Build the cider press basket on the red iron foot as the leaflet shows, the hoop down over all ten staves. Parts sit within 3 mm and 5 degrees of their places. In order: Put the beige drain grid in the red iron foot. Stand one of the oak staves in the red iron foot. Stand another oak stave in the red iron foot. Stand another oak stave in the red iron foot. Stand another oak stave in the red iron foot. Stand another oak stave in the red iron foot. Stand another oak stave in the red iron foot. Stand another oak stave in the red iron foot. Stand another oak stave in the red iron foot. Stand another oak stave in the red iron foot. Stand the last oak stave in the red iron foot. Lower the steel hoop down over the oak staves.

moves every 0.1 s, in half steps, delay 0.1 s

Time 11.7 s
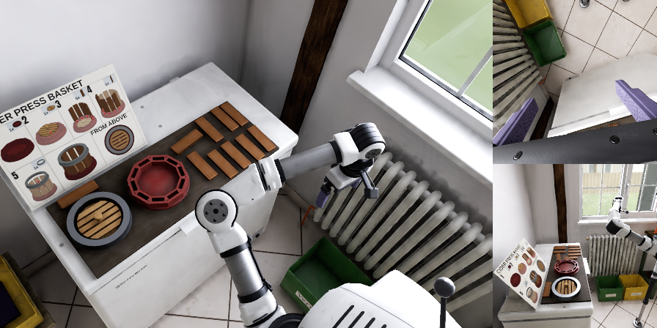C554 R587727390500600500418500443110e507698359

hold
B503503500
B511510500
B522519500
B532528500
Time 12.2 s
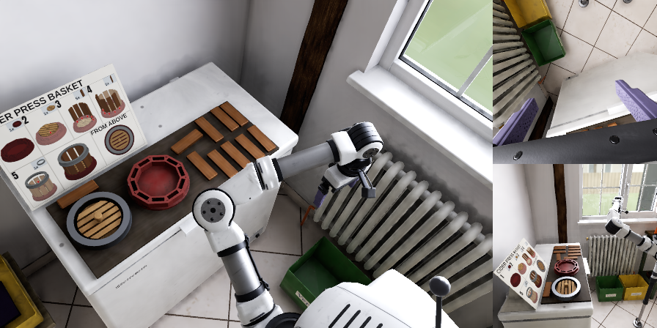C554 R582727391500600500418500443110e502698360

B538533500
B540535500
B538533500
B532529500
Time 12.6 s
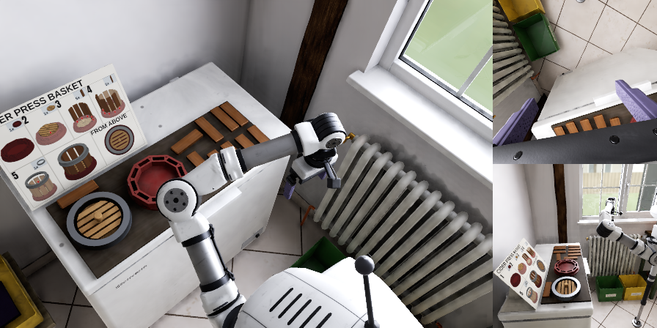C554 R560727396500600500418500443110e481698365

B523521500
B512511500
hold
hold
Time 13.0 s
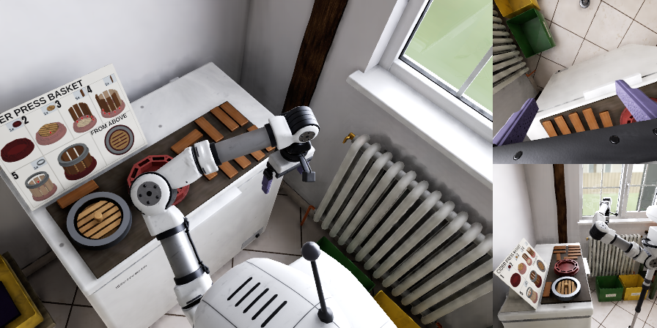C554 R552727398500600500418500443110e472698367

hold
hold
hold
hold
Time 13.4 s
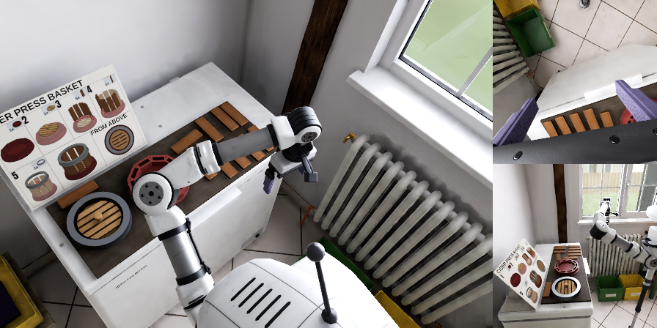C554 R552727398500600500418500443110e473698367

R497500500500500500460
R486504500500496500460
R470506499501494501460
R445512496500490503460
R421518494500486503460
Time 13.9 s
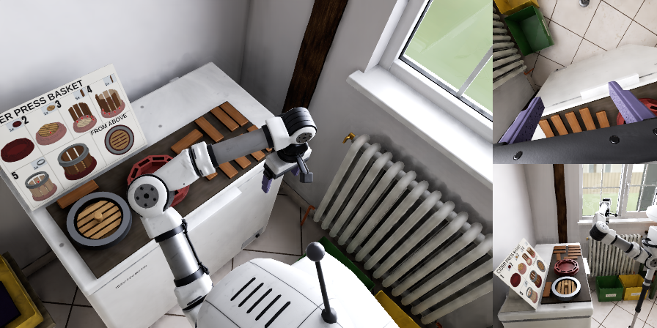C554 R546728398499600500420499439077e468699364

R395524495501482504467
R381526495501482504500
R376528492501484504500
R376528492501484504500e425516414
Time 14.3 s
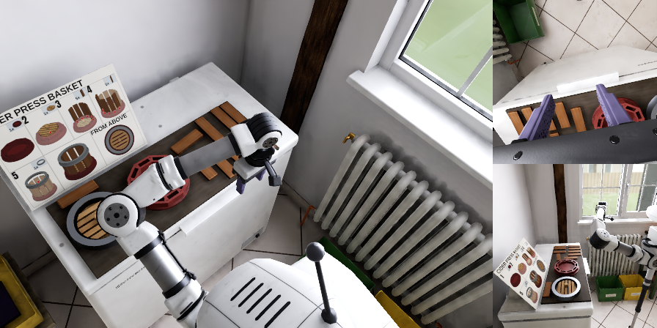C554 R522734396497600501429498430045e451705352

R374528493501484504500e435500401
R374528493501484504500e440512407
R376530492501486504500e452506404
R376532492501486504500e460504404
